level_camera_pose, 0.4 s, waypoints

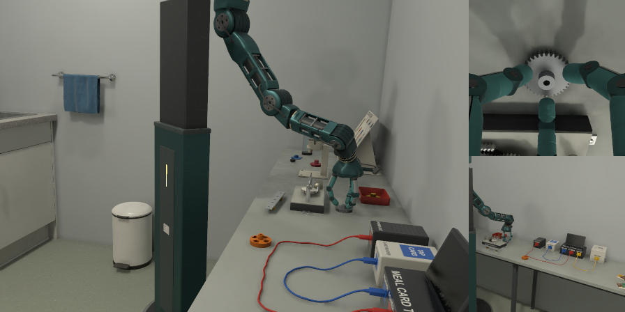R 390 423 1325, 0 100 0, -67 0 -75, 36, tips 0 -25 153, 23 13 153, -23 13 153. Base. Camera 453, 1 21 98, 100 -4 0
R597606581500600500433500425036t500500500i500500500m500500500 B500500500

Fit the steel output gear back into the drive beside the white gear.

R597607581500600500434500425000t500513500i489494500m511494500
